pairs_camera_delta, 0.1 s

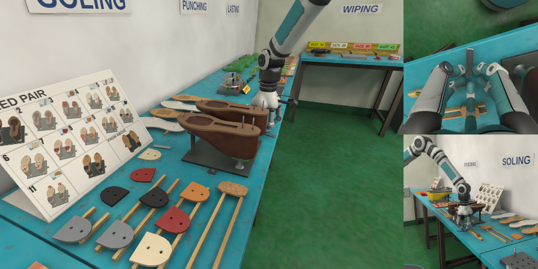R 236 -28 847, 1 88 48, -100 -3 7, 27, tips 0 -23 147, 20 -6 146, 12 17 146, -12 16 146, -20 -6 146. Base. Camera 1209, -1 -88 -48

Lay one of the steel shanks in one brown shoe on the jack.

position x=+3 y=-10 z=-6 rotation rx=-0.2 ry=-7.3 rz=-4.0 grip=-1 thumb thumb_x=+0 thumb_y=+0 thumb_z=+0 index index_x=+0 index_y=+0 index_z=+0 middle middle_x=+0 middle_y=+0 middle_z=+0 ring ring_x=+0 ring_y=+0 ring_z=+0 little little_x=+0 little_y=+0 little_z=+0 | base forward=+0 left=+0 turn_left=+0.0
